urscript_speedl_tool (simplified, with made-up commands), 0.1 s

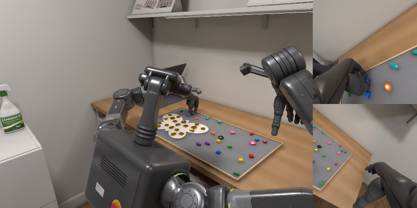R 352 317 598, 0 100 0, 77 0 63, 96, tips 15 -12 123, 21 106 124, 4 106 125, -13 107 122, -28 104 102. L 184 536 1223, 0 100 0, -66 0 -75, 6, tips 15 -31 124, 16 -60 125, 7 -44 67, -10 -41 60, -21 -40 54. Base. Camera 561, -2 36 93, 100 6 0

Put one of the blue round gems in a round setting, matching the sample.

right: speedl(in_tool([0.000, 0.000, 0.000, 0.00, 0.00, 0.00]), a=5)
right: rq_move(0)
right: set_thumb([0.000, 0.000, 0.000])
right: set_index([0.000, 0.000, 0.000])
right: set_middle([0.000, 0.000, 0.000])
right: set_ring([0.000, 0.000, 0.000])
right: set_little([0.000, 0.000, 0.000])
left: speedl(in_tool([-0.017, 0.043, -0.088, 0.01, -0.01, 0.39]), a=5)
left: rq_move(255)
left: set_thumb([0.000, -0.011, -0.003])
left: set_index([0.000, 0.000, 0.000])
left: set_middle([0.001, -0.010, -0.009])
left: set_ring([0.001, -0.007, -0.012])
left: set_little([-0.005, -0.009, -0.011])
set_base([0.000, 0.000, 0.00])
